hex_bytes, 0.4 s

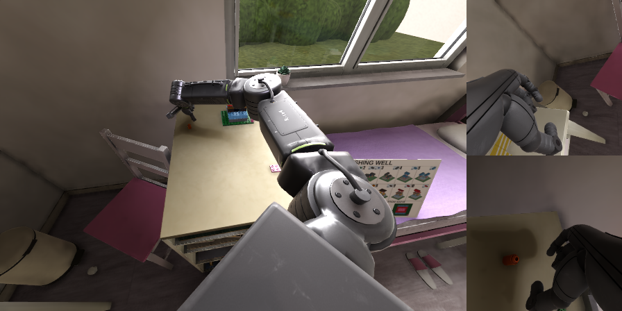R -195 420 625, 28 94 22, -57 -2 82, 27, tips 13 12 90, 13 66 92, 5 37 62, -8 34 55, -18 32 50. L -584 307 -30, 1 100 0, 77 -1 -63, 22, tips 14 -16 90, 13 -63 92, 5 -37 63, -8 -34 55, -18 -33 50. Base. Head -45 48. Camera 1294, 0 74 67, 100 0 0

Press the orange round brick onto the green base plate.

8AF8258A47F27D07D4AB28008008008008008008008008008008008008008008007FB7FF802800800800B90800800800800800800800800800800800800800800800800800800800800
